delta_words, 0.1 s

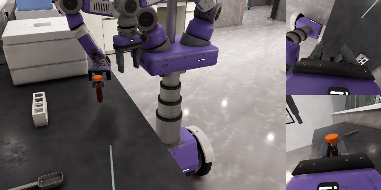R -183 429 865, 8 0 -100, -100 1 -8, 26. L -56 351 847, 0 100 1, -81 0 -59, 59. Camera 588, 0 49 87, 100 1 0

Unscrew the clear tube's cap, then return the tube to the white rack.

R right 41 down 1 near 9 ccw 10 close 26 L left 13 down 5 away 1 cw 9 close 1
